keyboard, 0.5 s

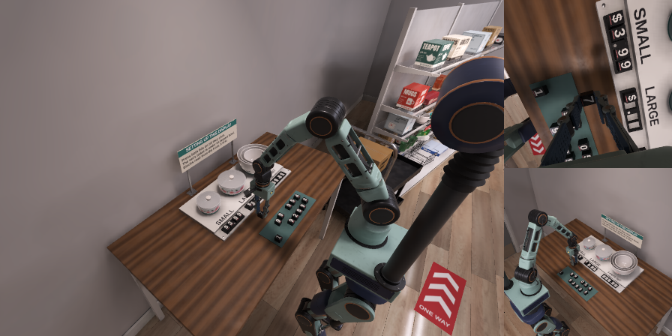R 51 861 756, 0 100 -1, -79 1 61, 29. Base. Camera 944, 0 62 78, 100 -1 0

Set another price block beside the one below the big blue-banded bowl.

> a34 f4 w97 q1 x4
